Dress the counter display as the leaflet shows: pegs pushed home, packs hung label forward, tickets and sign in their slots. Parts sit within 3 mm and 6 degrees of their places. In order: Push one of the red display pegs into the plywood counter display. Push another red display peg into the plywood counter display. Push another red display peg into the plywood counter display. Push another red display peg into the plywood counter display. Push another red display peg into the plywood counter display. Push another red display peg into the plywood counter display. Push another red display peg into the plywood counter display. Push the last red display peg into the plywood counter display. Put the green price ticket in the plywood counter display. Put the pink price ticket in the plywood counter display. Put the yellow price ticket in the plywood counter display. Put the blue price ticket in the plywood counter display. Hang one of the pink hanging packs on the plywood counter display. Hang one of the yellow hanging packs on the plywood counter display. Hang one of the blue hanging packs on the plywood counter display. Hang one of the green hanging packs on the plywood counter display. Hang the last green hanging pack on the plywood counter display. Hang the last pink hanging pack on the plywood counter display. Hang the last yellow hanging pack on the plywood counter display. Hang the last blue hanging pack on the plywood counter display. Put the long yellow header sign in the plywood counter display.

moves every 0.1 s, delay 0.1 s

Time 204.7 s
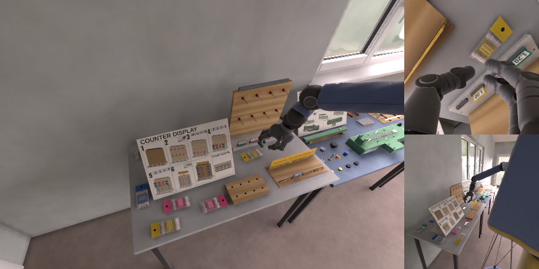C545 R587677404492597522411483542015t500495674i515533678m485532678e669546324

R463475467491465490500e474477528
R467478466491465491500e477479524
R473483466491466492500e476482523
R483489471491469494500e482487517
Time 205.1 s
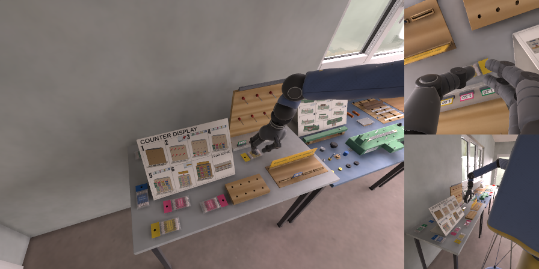C545 R573668390497600508400498493015t500495674i515533678m485532678e660537333

R492493478492474496500e488491511
R497496488495485498500
hold
R499500498499499500500
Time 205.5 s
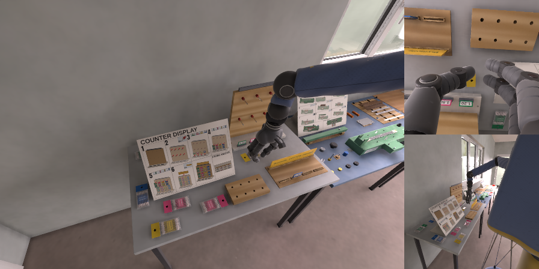C545 R572667384500600500405500469015t500495674i515533678m485532678e656534336

hold
hold
Rt500481503i500493500m500493500
Rt500475503i500502500m500502500
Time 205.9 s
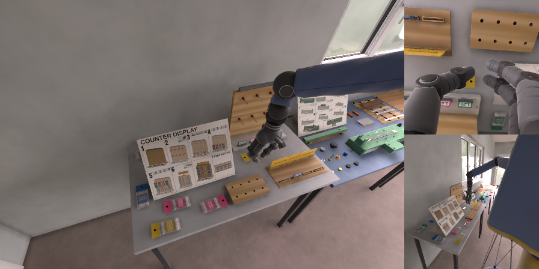C545 R572667384500600500405500469017t500492674i515532678m485531678e656534336

Rt500469502i500511500m500511500
Rt500471501i500519501m500519501
Rt500468500i500526500m500526500
Rt500471500i500526500m500526500
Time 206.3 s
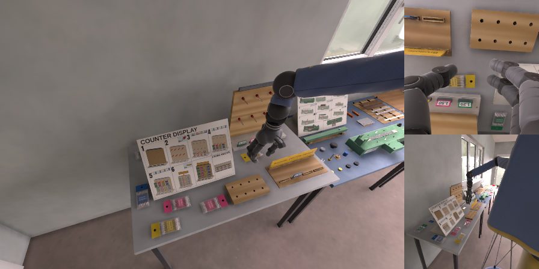C545 R572667384500600500405500469070t500454677i515547679m485547679e656534336

Rt500468499i500525499m500528499
Rt500473500i500527500m500524500
Rt500473500i500522501m500523501
hold
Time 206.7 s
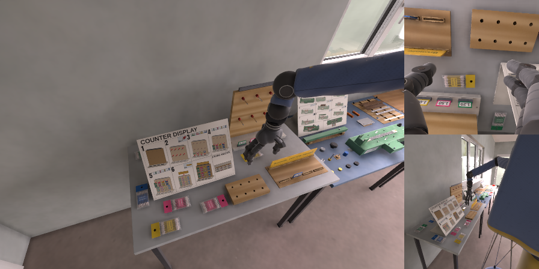C545 R572667384500600500405500469139t500418677i515580679m485579679e656534336

Rt500502501i500491499m500491499
Rt500518499i500491499m500491499
Rt500510499i500492499m500492499
Rt500509498i500492499m500492499
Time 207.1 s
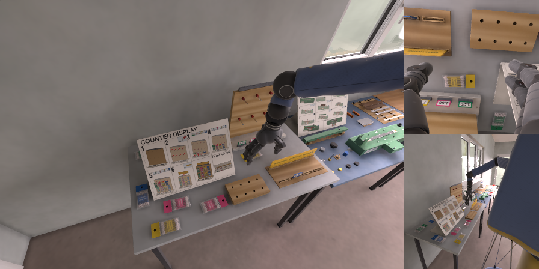C545 R572667384500600500405500469127t500425678i515574679m485574679e656534336

Rt500504499i500490499m500490499
Rt500506499i500490499m500490499
Rt500507500i500489500m500489500
Rt500508500i500487500m500487500
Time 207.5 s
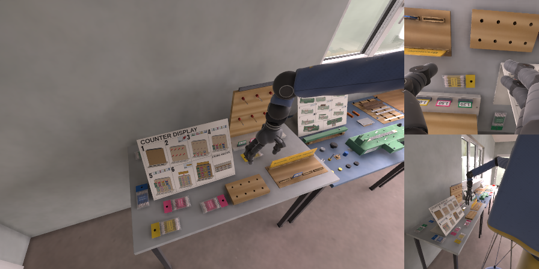C545 R572667384500600500405500469110t500430676i515563678m485563678e656534336

Rt500508500i500487500m500487500
Rt500508500i500488500m500488500
Rt500508500i500488500m500488500
Rt500509500i500488500m500488500
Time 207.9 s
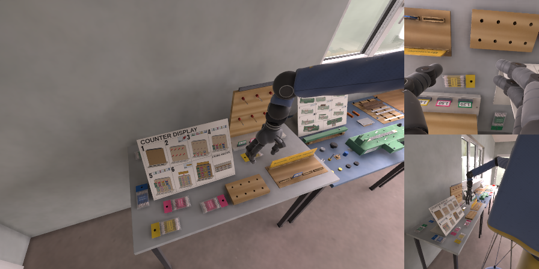C545 R572667384500600500405500469086t500440677i515548678m485548678e656534336

Rt500509500i500488500m500488500
Rt500509500i500488500m500488500
Rt500512500i500488500m500488500
Rt500512500i500488500m500488500
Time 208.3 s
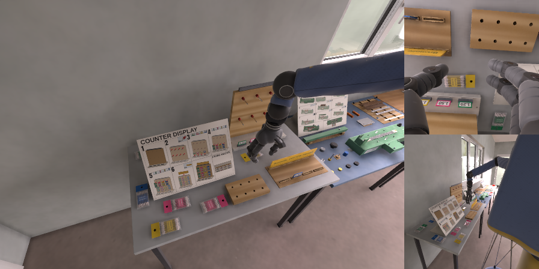C545 R572667384500600500405500469061t500451677i515534678m485534678e656534336

Rt500512500i500488500m500488500
Rt500512500i500489500m500489500
Rt500512500i500495500m500495500
Rt500512500i500496500m500496500
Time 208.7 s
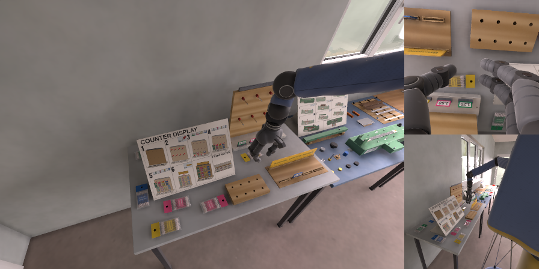C545 R572667384500600500405500469033t500466677i515522678m485522678e656534336

Rt500512500
Rt500502499i500496499m500497499
Rt500501500i500499500m500499500
Rt500502500i500499500
